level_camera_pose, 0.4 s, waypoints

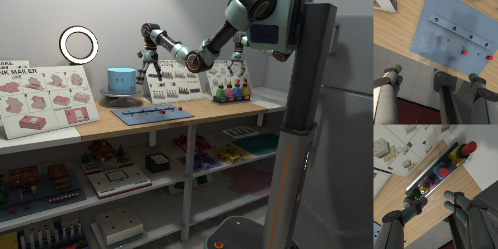R 351 263 1899, 0 100 0, 99 0 -13, 31, tips 0 -25 145, 12 24 146, -12 24 147. L -170 246 1394, 0 100 0, 60 0 80, 126, tips 0 75 145, 12 -74 147, -12 -74 147. Base. Camera 466, 2 32 95, 100 -6 0
R588566725500600500599500487031t500500500i500500500m500500500 L458561599500600500560500580126t500500500i500500500m500500500 B500500500

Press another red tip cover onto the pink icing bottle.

R588566725500600500599500487032i500501500 B502504505
